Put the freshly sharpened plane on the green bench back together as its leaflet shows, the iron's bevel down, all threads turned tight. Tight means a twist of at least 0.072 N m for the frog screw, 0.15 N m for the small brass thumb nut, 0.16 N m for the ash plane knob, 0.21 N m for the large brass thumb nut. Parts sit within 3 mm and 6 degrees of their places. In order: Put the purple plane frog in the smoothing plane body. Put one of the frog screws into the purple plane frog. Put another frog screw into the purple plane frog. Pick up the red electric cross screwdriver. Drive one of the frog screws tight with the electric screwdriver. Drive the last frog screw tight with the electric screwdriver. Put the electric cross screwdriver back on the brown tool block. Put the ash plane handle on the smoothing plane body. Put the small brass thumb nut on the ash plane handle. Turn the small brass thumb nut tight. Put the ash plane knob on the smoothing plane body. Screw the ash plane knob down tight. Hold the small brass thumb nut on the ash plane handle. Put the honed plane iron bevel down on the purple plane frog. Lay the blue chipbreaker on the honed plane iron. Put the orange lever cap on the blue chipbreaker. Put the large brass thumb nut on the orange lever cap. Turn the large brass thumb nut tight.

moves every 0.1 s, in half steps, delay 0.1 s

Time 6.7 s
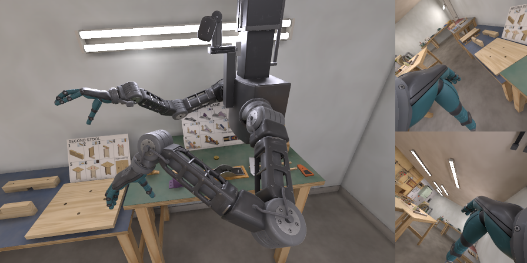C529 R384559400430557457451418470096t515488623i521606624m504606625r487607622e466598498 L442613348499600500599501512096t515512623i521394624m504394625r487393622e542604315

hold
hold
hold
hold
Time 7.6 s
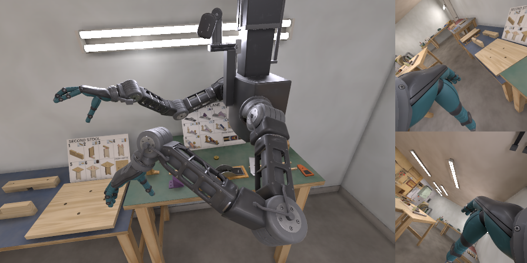C529 R384556400430557457452418470096t515488623i521606624m504606625r487607622e467598496 L442610348499600500599501512096t515512623i521394624m504394625r487393622e542602315

R500450500e499452498 L500450500e497454500
R500444500e498446497 L500444500e494452499
R500448500e499450498 L500448500e496454501
R500452500e499452498 L500452500e498454501
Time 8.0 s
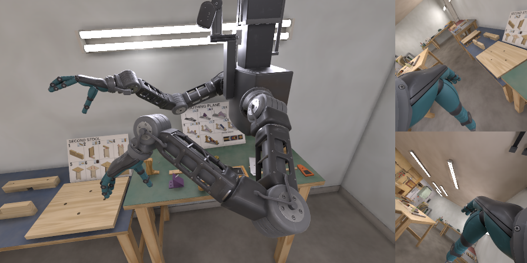C529 R384546400430557457451418470096t515488623i521606624m504606625r487607622e467589496 L442599348499600500599501512096t515512623i521394624m504394625r487393622e541593315

R500456500e500454500 L500456500e500454500
R500454500e499452498 L500454500e500454500
R500454500e499452498 L500454500e500454500
R500452500e499452498 L500452500e500454500
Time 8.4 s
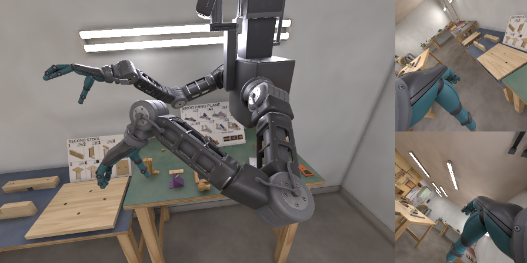C529 R384537400430557457451418470096t515488623i521606624m504606625r487607622e467579496 L442590348499600500599501512096t515512623i521394624m504394625r487393622e541584315

R500454500e499454498 L500456500e500454500
R500458500e502456499 L500458500e502456499
R500456500e500456500 L500458500e500454500
R500454500e499454498 L500454500e500456500
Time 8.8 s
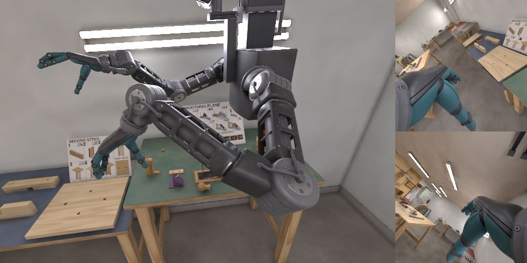C529 R384528400430557457451418470096t515488623i521606624m504606625r487607622e467570496 L442581348499600500599501512096t515512623i521394624m504394625r487393622e541575315

R500456500e499454498 L500456500e500456500
R500456500e500454500 L500456500e500456500
R500456500e500454500 L500456500e500454500
R500454500e500454500 L500454500e500454500
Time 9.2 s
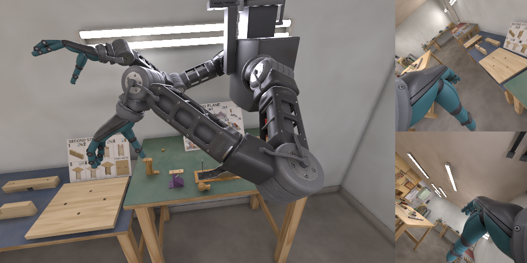C529 R384518400430557457451418470096t515488623i521606624m504606625r487607622e467561496 L442572348499600500599501512096t515512623i521394624m504394625r487393622e541566315

R500454500e500454497 L500454500e500454500
R500454500e499454498 L500454500e500454500
R500456500e500454500 L500456500e500456500
R500456500e500454500 L500456500e500456500
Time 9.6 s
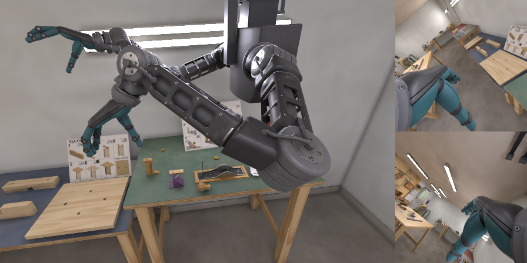C529 R384509400430557457451418470096t515488623i521606624m504606625r487607622e467552496 L442563348499600500599501512096t515512623i521394624m504394625r487393622e541556315

R500456500e500456500 L500456500e500454500
R500458500e500458500 L500458500e500456500
R500464500e501462502 L500464500e503458500
R500472500e503468500 L500472500e506464501
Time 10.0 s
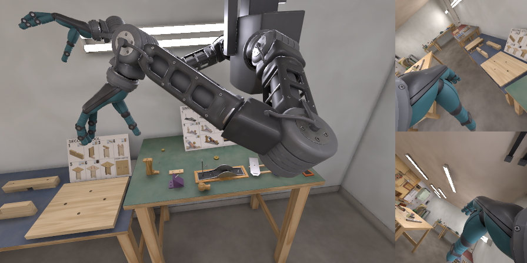C529 R384500400430557457452418470096t515488623i521606624m504606625r487607622e467543496 L442554348499600500599501512096t515512623i521394624m504394625r487393622e541547315

R500484500e503480500 L500484500e504476499
hold
hold
hold
